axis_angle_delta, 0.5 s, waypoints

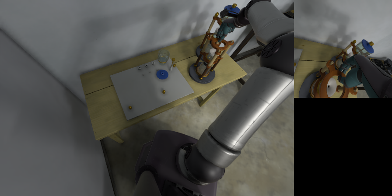R 739 8 274, -3 1 -100, 97 24 -3, 10, tips 16 32 125, 24 57 125, 7 57 125, -10 43 56, -22 42 51. Camera 1 176 750, 42 16 -89, 36 -93 0

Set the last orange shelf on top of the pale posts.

position: 0.1 0.0 0.0; rotation: -0.38 0.87 0.32 0.1; gripper: 2.8; thumb: 0.0 -0.9 0.0; index: 0.0 1.1 0.0; middle: 0.0 1.0 0.0; ring: 0.0 -0.2 0.2; little: 0.1 -0.2 0.2
